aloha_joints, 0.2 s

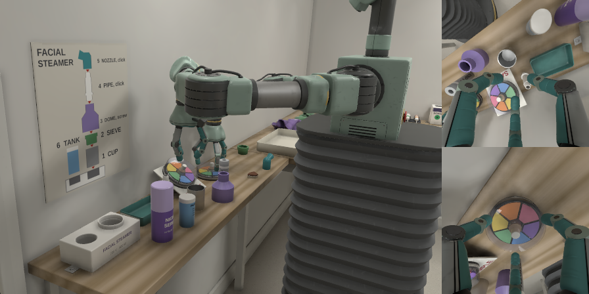R joints 80 10 -92 74 -130 100 18, 550 -13 52, 0 0 -100, -96 -27 0, 96, tips 0 -53 146, 49 28 146, -51 29 146. L joints 89 50 -85 105 -128 116 108, 487 270 169, 0 0 -100, -3 100 0, 48, tips 0 32 146, 28 -16 146, -27 -16 146. Torso joints 366. Base. Camera -87 1177 502, 43 -86 -28, -89 -46 4
[1.550, 0.872, -1.483, 1.828, -2.239, 2.018, 1.882, 0.34, 0.000, 0.032, 0.146, 0.028, -0.016, 0.146, -0.027, -0.016, 0.146, 1.398, 0.174, -1.610, 1.291, -2.262, 1.752, 0.319, 0.67, 0.000, -0.053, 0.146, 0.049, 0.028, 0.146, -0.051, 0.029, 0.146, 0.366, 0.000, 0.000, 0.000]

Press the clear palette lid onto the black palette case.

[1.550, 0.872, -1.483, 1.828, -2.239, 2.018, 1.882, 0.34, 0.000, 0.032, 0.146, 0.028, -0.016, 0.146, -0.027, -0.016, 0.147, 1.397, 0.174, -1.610, 1.291, -2.263, 1.752, 0.320, 0.67, 0.000, -0.053, 0.146, 0.047, 0.027, 0.146, -0.049, 0.028, 0.146, 0.366, 0.000, 0.000, 0.000]
